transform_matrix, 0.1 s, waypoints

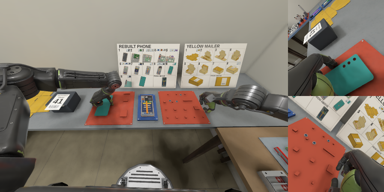R 426 -310 63, 0 0 -100, 100 4 0, 10, tips 17 30 106, 18 65 107, 6 43 75, -10 40 66, -21 39 59. L 474 262 14, 0 1 -100, 5 -100 -1, 84, tips 15 2 125, 23 -99 126, 6 -96 125, -10 -40 66, -21 -39 60. Base. Camera 102 1 486, 69 2 -73, 3 -100 0
right matrix: -0.041 0.999 -0.001 0.426 0.999 0.041 0.000 -0.310 0.000 -0.001 -1.000 0.063; gripper: 0.010; thumb: 0.017 0.030 0.106; index: 0.018 0.065 0.107; middle: 0.006 0.043 0.075; ring: -0.010 0.040 0.066; little: -0.021 0.039 0.059
left matrix: 0.999 0.048 0.004 0.474 0.048 -0.999 0.013 0.262 0.004 -0.012 -1.000 0.014; gripper: 0.084; thumb: 0.015 0.002 0.125; index: 0.023 -0.099 0.126; middle: 0.006 -0.096 0.125; ring: -0.010 -0.040 0.066; little: -0.021 -0.039 0.060
base: 0.000 0.000 0.000

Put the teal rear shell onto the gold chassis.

right matrix: -0.041 0.999 -0.001 0.426 0.999 0.041 0.000 -0.310 0.000 -0.001 -1.000 0.062; gripper: 0.009; thumb: 0.017 0.029 0.105; middle: 0.006 0.044 0.074; ring: -0.010 0.040 0.064
left matrix: 0.999 0.034 0.001 0.474 0.034 -0.999 0.009 0.262 0.002 -0.009 -1.000 0.012; gripper: 0.081; thumb: 0.015 -0.004 0.125; index: 0.024 -0.097 0.126; middle: 0.006 -0.093 0.125; ring: -0.010 -0.040 0.065; little: -0.021 -0.039 0.059
